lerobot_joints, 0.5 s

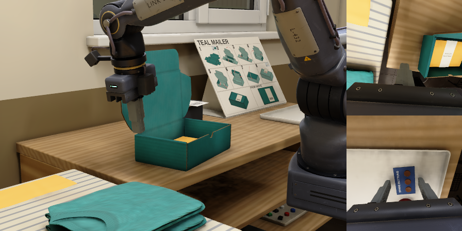R joints 88 49 76 88 -69 78 -6, 372 -547 24, 0 0 -100, 1 -100 0, 64. L joints 79 27 68 98 -35 71 2, 393 396 112, 2 -20 -98, 9 -97 21, 0. Torso joints 444. Base. Camera -221 1086 326, 59 -78 -20, -80 -60 1
{"right_j1.pos": 88.3, "right_j2.pos": 49.3, "right_j3.pos": 75.7, "right_j4.pos": 88.1, "right_j5.pos": -68.6, "right_j6.pos": 77.9, "right_j7.pos": -5.9, "right_grip.pos": 58, "left_j1.pos": 79.0, "left_j2.pos": 27.0, "left_j3.pos": 67.8, "left_j4.pos": 97.7, "left_j5.pos": -34.6, "left_j6.pos": 71.2, "left_j7.pos": 2.1, "left_grip.pos": 0, "t1.pos": 443.7, "forward.pos": 0.0, "left.pos": 0.0, "turn_left.pos": 0.0}

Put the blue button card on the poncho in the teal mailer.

{"right_j1.pos": 88.1, "right_j2.pos": 49.9, "right_j3.pos": 74.9, "right_j4.pos": 88.2, "right_j5.pos": -69.1, "right_j6.pos": 77.2, "right_j7.pos": -5.8, "right_grip.pos": 42, "left_j1.pos": 79.0, "left_j2.pos": 27.0, "left_j3.pos": 67.8, "left_j4.pos": 97.7, "left_j5.pos": -34.6, "left_j6.pos": 71.2, "left_j7.pos": 2.1, "left_grip.pos": 0, "t1.pos": 443.7, "forward.pos": 0.0, "left.pos": 0.0, "turn_left.pos": 0.0}
